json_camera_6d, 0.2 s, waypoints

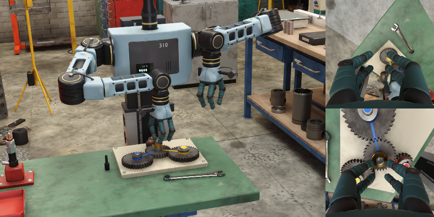R -3 105 1808, 3 94 35, -51 -28 81, 25, tips 19 -20 131, 19 21 132, -19 19 131, -19 -19 131. L 171 -22 1719, 4 94 34, -56 30 -77, 29, tips 18 23 131, 19 -23 131, -19 -23 131, -19 23 131. Base. Camera 796, -4 -94 -34
{"right": {"position": [-0.003, 0.105, 1.808], "rotation": [-0.859, 0.203, -0.470, -0.511, -0.281, 0.812], "gripper": 0.025, "thumb": [0.019, -0.020, 0.131], "index": [0.019, 0.021, 0.132], "middle": [-0.019, 0.019, 0.131], "ring": [-0.019, -0.019, 0.131]}, "left": {"position": [0.171, -0.022, 1.719], "rotation": [0.827, 0.162, -0.539, -0.561, 0.304, -0.770], "gripper": 0.029, "thumb": [0.018, 0.023, 0.131], "index": [0.019, -0.023, 0.131], "middle": [-0.019, -0.023, 0.131], "ring": [-0.019, 0.023, 0.131]}, "base": [0.000, 0.000, 0.000]}

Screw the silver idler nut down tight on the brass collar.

{"right": {"position": [-0.013, 0.077, 1.792], "rotation": [-0.859, 0.203, -0.470, -0.511, -0.278, 0.814], "gripper": 0.022, "thumb": [0.019, -0.020, 0.131], "index": [0.019, 0.019, 0.131], "middle": [-0.019, 0.019, 0.131], "ring": [-0.019, -0.019, 0.131]}, "left": {"position": [0.170, -0.021, 1.719], "rotation": [0.831, 0.159, -0.533, -0.554, 0.305, -0.774], "gripper": 0.029, "thumb": [0.018, 0.023, 0.131], "index": [0.019, -0.023, 0.131], "middle": [-0.019, -0.022, 0.131], "ring": [-0.019, 0.022, 0.130]}, "base": [0.000, 0.000, 0.000]}
